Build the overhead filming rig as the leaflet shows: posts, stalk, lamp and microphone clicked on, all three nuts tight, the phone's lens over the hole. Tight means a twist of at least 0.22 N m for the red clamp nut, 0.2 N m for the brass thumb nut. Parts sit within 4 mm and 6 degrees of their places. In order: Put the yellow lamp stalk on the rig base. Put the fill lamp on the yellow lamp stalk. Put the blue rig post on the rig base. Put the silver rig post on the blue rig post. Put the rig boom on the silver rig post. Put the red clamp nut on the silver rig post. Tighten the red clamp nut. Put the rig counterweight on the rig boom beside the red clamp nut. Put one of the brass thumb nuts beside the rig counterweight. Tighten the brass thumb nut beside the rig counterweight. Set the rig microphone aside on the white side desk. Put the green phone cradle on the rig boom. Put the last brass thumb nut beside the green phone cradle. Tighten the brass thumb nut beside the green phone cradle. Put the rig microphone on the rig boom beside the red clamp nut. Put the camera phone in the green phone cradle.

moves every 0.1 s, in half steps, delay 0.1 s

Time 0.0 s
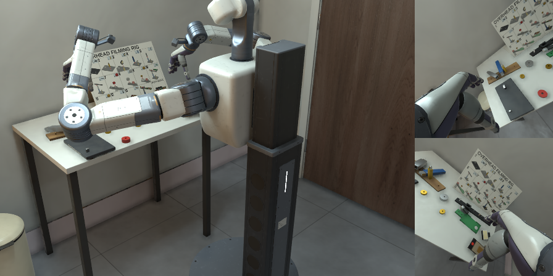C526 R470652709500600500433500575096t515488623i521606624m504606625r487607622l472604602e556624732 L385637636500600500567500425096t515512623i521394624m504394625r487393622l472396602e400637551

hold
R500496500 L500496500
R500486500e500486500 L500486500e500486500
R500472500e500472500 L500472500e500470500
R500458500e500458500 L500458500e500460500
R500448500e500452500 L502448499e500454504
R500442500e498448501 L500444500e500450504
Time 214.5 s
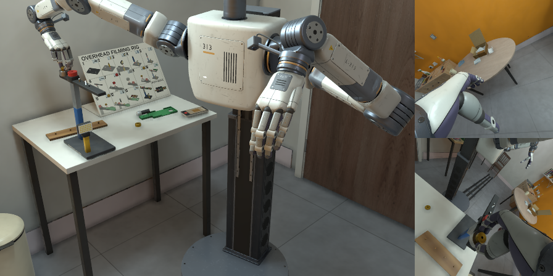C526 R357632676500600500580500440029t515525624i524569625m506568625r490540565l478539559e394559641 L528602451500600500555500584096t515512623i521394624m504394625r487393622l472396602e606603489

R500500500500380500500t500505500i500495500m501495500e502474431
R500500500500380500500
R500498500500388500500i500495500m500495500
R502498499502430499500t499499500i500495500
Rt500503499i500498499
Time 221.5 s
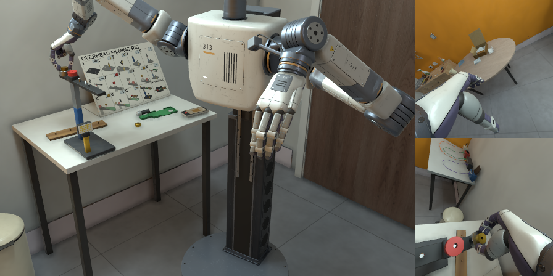C526 R357632675500600500401500487028t514523624i524567626m506567625r490540560l478539554e403541615 L528602451500600500555500584096t515512623i521394624m504394625r487393622l472396602e606603489

R501502502498380501500m500502500r500500504
R500500500498380501500r500501503l500500502
R502500499500382500500r500500502
R502500499500382500500r500500502l500500502
R502500499500382500500t501501500r500500502l500500502
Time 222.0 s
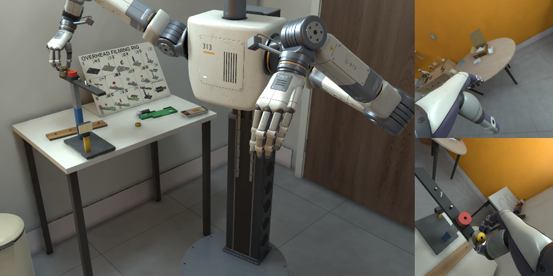C526 R357632676500600500461500408030t514524624i524568626m506569625r490540564l479539557e399547636 L528602451500600500555500584096t515512623i521394624m504394625r487393622l472396602e606603489

R500500500500382500500
R501500502500382500500l500500502
R500500500500382500500
R500500500500382500500e487524488
R500500500500382500500
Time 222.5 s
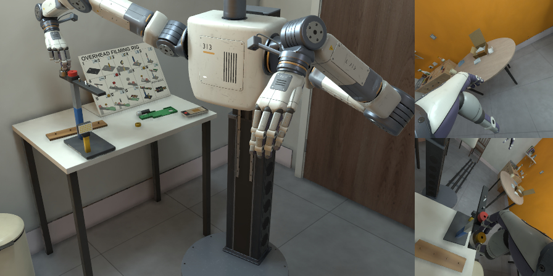C526 R357632676499600500559500420029t515525624i524568626m506569625r490540566l478539559e394558642 L528602451500600500555500584096t515512623i521394624m504394625r487393622l472396602e606603489

R501500502500382500500
R501500502502382499500
R500500500502382499500t500505500i500494500m500495500e506468425
R499500498502382499500
R502498499500406500500i500493500m500495500
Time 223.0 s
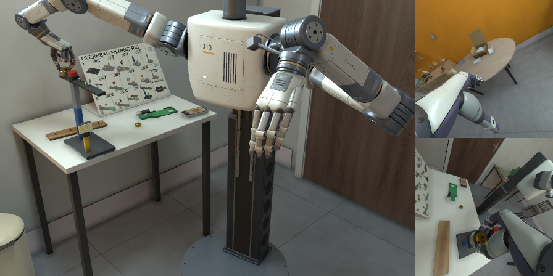C526 R357632676499600500600501509024t515527624i524566626m506567626r490540566l478539560e393556629 L528602451500600500555500584096t515512623i521394624m504394625r487393622l472396602e606603489

Rt500499500i499498499m500494500
Rt500504499i499496499m500498499
Rt500512497i499494498m500497498r500500498l501500498
Rt500517495i499492498m500496497r500500497
Rt500513496i499494498m500496498l501500497
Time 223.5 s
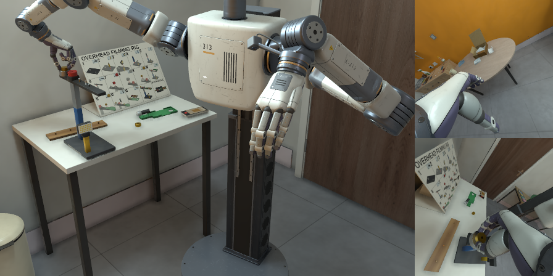C526 R357632676500600499592501539019t516528624i524562626m506563625r490540565l479539559e396551621 L528602451500600500555500584096t515512623i521394624m504394625r487393622l472396602e606603489

R500500500500502500500i499494498m500495498r500500497
Ri499493498m500494498r500500497l500500498
Rt500513497l500500498
R500498500500504500500t501515496i499492498m500493498r500500497l500500498
R500498500500528500500t501518495i498491497m500492497l500501498
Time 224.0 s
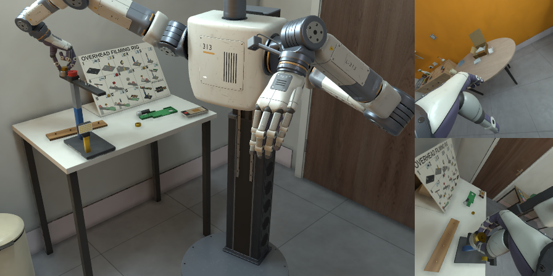C526 R357632676500600499592500538018t515529624i524562625m506563625r491540561l479539555e395551622 L528602451500600500555500584096t515512623i521394624m504394625r487393622l472396602e606603489

R500498500500556500500t501519494r500501497l500501498
R500500500500572500500t502519494i498490497m499491496l500501498e485530552
R502500499500576500500m499490496r499501498l500501498
R502498499500576500500t504519494r499501498
R502498499500574500500l500501499
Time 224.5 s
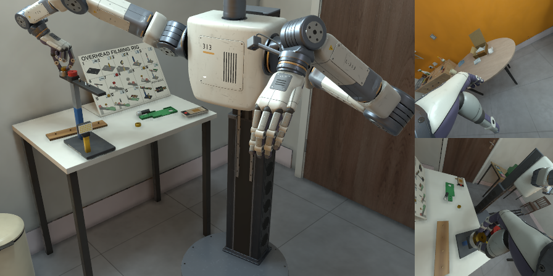C526 R357632676500600500599500488017t514530624i524562625m506563625r490541557l478541552e393557630 L528602451500600500555500584096t515512623i521394624m504394625r487393622l472396602e606603489

R499500498498574501500
R500498500498576501500t503521493r500502499
R500498500500576500500i498489496e509496537
R500498500500576500500
R501498497500576500500i497489496m500490496
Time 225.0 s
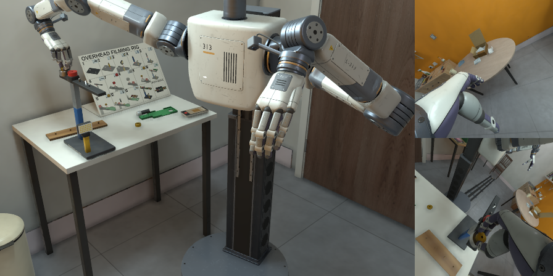C526 R357632676500600500571500430017t515530624i525562625m506563625r490543556l478542551e393560640 L528602451500600500555500584096t515512623i521394624m504394625r487393622l472396602e606603489

R501498497500574500500t504522493
R499498498500574500500
R500498500500574500500t504523492
R500498500500576500500i498488496
R499498498500574500500
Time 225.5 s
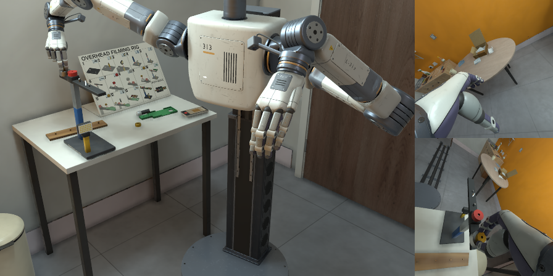C526 R357632676500600500513500401017t515530624i524562625m506562625r490543556l478542551e396555643 L528602451500600500555500584096t515512623i521394624m504394625r487393622l472396602e606603489

R499498498501574502500
R499498498501574502500
R500498500500576500500
R500498500500576500500e514468467
R499498498500574500500
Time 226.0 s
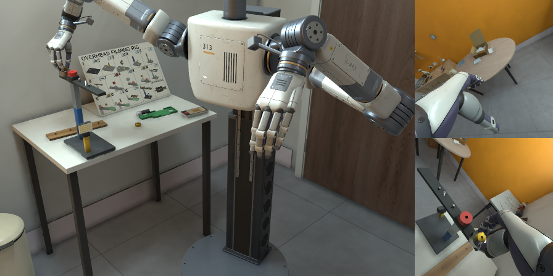C526 R357632676500600499450499413017t515530624i525562625m506563625r490543556l478542551e398548637 L528602451500600500555500584096t515512623i521394624m504394625r487393622l472396602e606603489

R499498498500574500500
R498498501500574500500
R498498501502576499500
R498498501502576499500t508523492m499489495
R500500500500494500500
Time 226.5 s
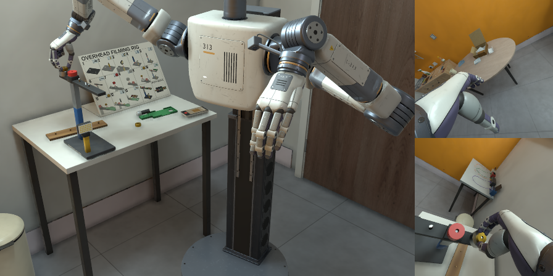C526 R357632676500600499408500461017t511530624i525561625m506563625r490543556l478542551e401542626 L528602451500600500555500584096t515512623i521394624m504394625r487393622l472396602e606603489

hold
Rt511523492
hold
hold
hold
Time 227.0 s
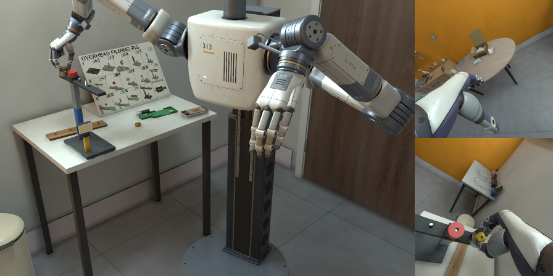C526 R357632676500600499412499453017t514530624i525562626m505561625r490543556l478542551e401542627 L528602451500600500555500584096t515512623i521394624m504394625r487393622l472396602e606603489

R500502500500502500500
R499500498500522500500
R500500496502544499500t508523492i497486495m500492496
R500500496502558499500
R500500496502560499500
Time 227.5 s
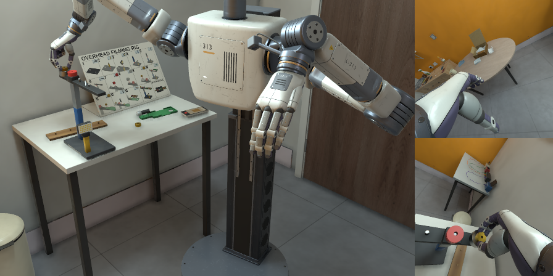C526 R357632676500600500405500470017t512530624i525561625m506562625r490543556l478542551e402542623 L528602451500600500555500584096t515512623i521394624m504394625r487393622l472396602e606603489

R499500498502548499500t513523492i496488496m500490496
R499500498500534500500
R500500500500484500500t516523492
R500500500500474500500
hold
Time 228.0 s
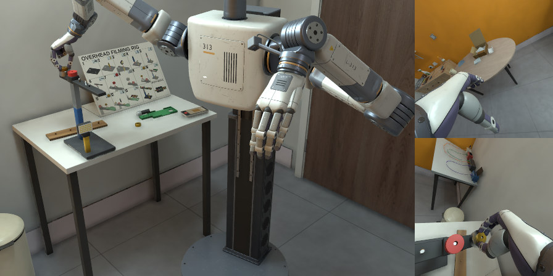C526 R357632676500600500401500487017t511530624i524562626m506563625r490543556l478542551e402541616 L528602451500600500555500584096t515512623i521394624m504394625r487393622l472396602e606603489

hold
hold
R499500498500504500500t508512497i499493498m500495498
R499500498500508500500t501500500i500499500m500499500
R499500498500510500500t500498500i500502500m500502500
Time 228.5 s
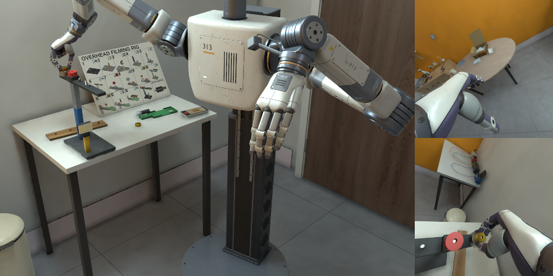C526 R357632676500600500401500486018t512529624i524562626m506562625r490543556l478542551e402541618 L528602451500600500555500584096t515512623i521394624m504394625r487393622l472396602e606603489

R501500497500502500500t501496500i500505500m500504500
R501500497500470500500t502495500i499508500m500506500r500499502l500499501
R499500498500436500500t504496500i500506500m500506500r500496504l500500503
R499500503499416498500t503499500i500503500m500503500r500499505l500499504
R500500504499412498500t502506500i500493499m500496500r500498509l501498507
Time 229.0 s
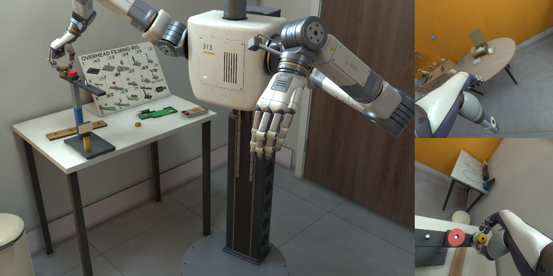C526 R357632675500600500407500462031t514523624i524570626m506569625r490541558l478541553e402542621 L528602451500600500555500584096t515512623i521394624m504394625r487393622l472396602e606603489

R501500502500410500500t501506500i500493499m500496500r500500507
R502500499498416501500i500494500m500495500
R501500497498448501500t500499500i500496500m500495500
R499500498500484500500i500496500
Ri500495500m500501500
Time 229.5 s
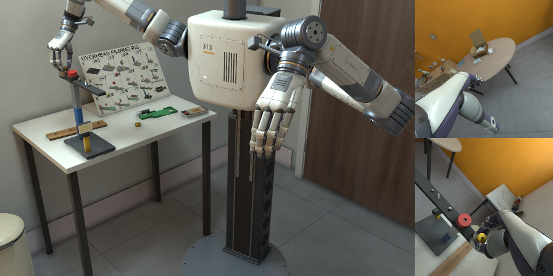C526 R357632675500600500447500415021t516526625i524562625m506563625r490540566l479539559e399547635 L528602451500600500555500584096t515512623i521394624m504394625r487393622l472396602e606603489

Rt499501500i500499500m500499500
Rt500515496i499495498m500493497r500500499l500500499
Rt502527491i498490495m499487495r500500497l500500497
Rt501524492i498490496m499489495l501500497
R498500501500506500500t501525491i498488496m499488495r500500497
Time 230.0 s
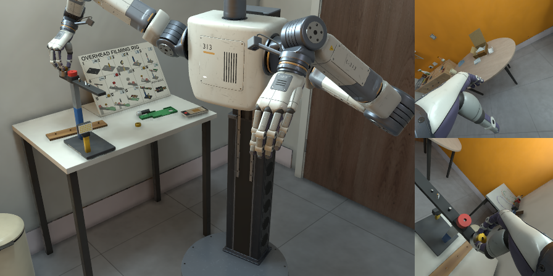C526 R357632675500600500446500416017t517529624i524559625m506562625r490540564l478539558e399547634 L528602451500600500555500584096t515512623i521394624m504394625r487393622l472396602e606603489

R498500501500518500500t501528489i497487495m500486493r500500497l501501498
R498500501500530500500t502531487i497485494m500484492l501501498
R498500501500534500500t503534485i497484493m499482491r500500497l500500498
R498500501500534500500r500500497l500500498
R496500501500532500500t505534485l500500498
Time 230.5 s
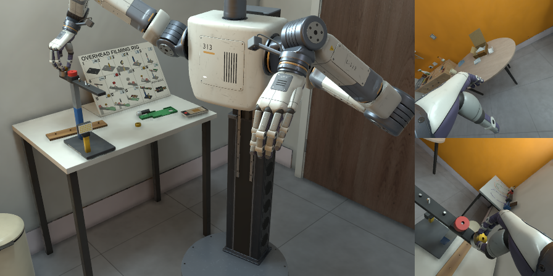C526 R357632675500600500431500428015t514529624i524558624m505562625r490540560l479540554e399546632 L529602451500600500555500584096t515512623i521394624m504394625r487393622l472396602e606603489

R495500504501534502500t507534485i497486494r500501497l500501498
R495500504501534502500
R497498503500530500500
R495498504500522500500t511535485r499501499l500501499
R495500504502516499500
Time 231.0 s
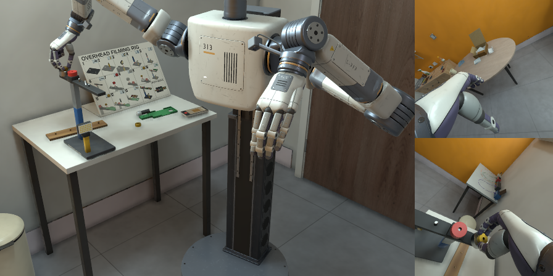C526 R358632675500600499415500448015t510530623i524556624m504563625r490541557l479541552e400543627 L529602451500600500555500584096t515512623i521394624m504394625r487393622l472396602e606603489

R495498504502512499500
R496498506500512500500t513535484i497488495m501480490r500501499
R496500506500514500500
R498500505501514502500
R497498503501514502500t514535484
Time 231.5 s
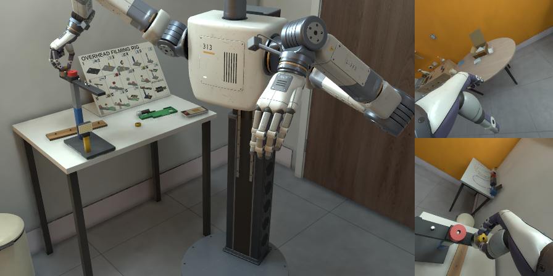C526 R357632675500600500410500456015t510530623i524556624m506563625r490542556l478542551e401543625 L528602451500600500555500584096t515512623i521394624m504394625r487393622l472396602e606603489

R497500503500512500500
R496500506500514500500
R496498506502514499500t515535484r500501500
R498498505502514499500
R497500503500514500500
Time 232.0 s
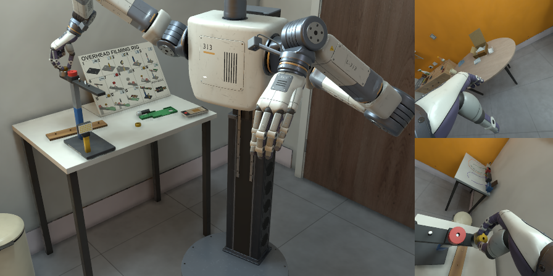C526 R357632675500600500406500465015t512530624i524556624m506564625r490543556l478542551e401542622 L529602451500600500555500584096t515512623i521394624m504394625r487393622l472396602e606603489

R498500505500514500500
R499500503500500500500t514535483
hold
hold
R499500503t514535484m499479489
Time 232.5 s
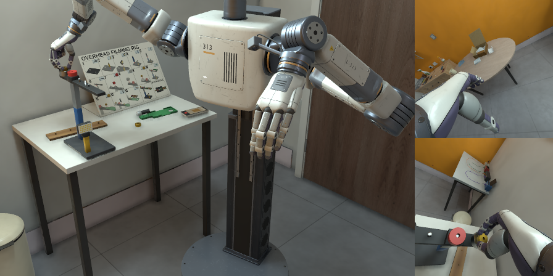C526 R357632675500600500406500467015t513530623i524556624m506564625r490543556l478542551e401542622 L528602451500600500555500584096t515512623i521394624m504394625r487393622l472396602e606603489

hold
Rt514534485m499479490
R499500503500498500500t507517495i498494498m500490496
R499500503500490500500t499500500i500501500m500500501
R501502502500490500500t500498500i500502500m500502500
R501502502t500496500i500504500m499504500
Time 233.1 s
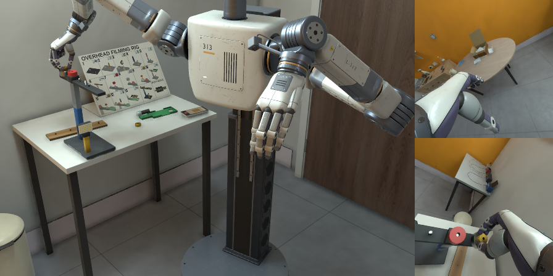C526 R357632675500600500407500462018t513528624i524557625m506565626r490543556l478542551e401542622 L528602451500600500555500584096t515512623i521394624m504394625r487393622l472396602e606603489

Rt501494500i500511500m500507499r500499502l500499501
Rt502495500i500513500m500507499r500498504l501497503
Rt502498501m500502500r500498507l501498505
Ri500504500r500500504l500499503
Ri500500501r500500504l500500502
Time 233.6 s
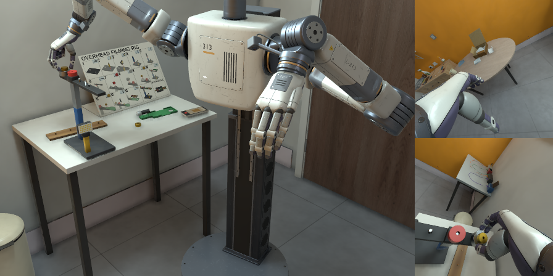C526 R357632675500600500408500462033t515523624i524571624m506572625r490541561l479539555e401542623 L528602451500600500555500584096t515512623i521394624m504394625r487393622l472396602e606603489

R499500498500498500500l500500502
hold
Rr500500502
R500498500l501500502
Rr500499501
Rr500499501
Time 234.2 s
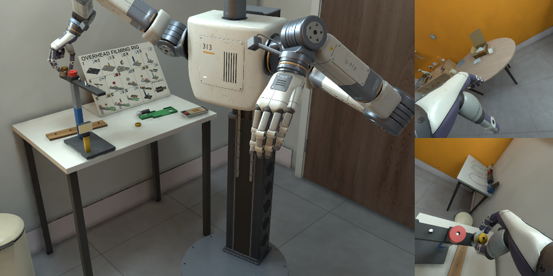C526 R357632675500600500408500461032t515523625i524570625m506570625r490541565l479539558e401542623 L528602451500600500555500584096t515512623i521394624m504394625r487393622l472396602e606603489

R500496500t500495500i500506500m500506500l500500501
R500482500
R500466500
R500452500
R500448500
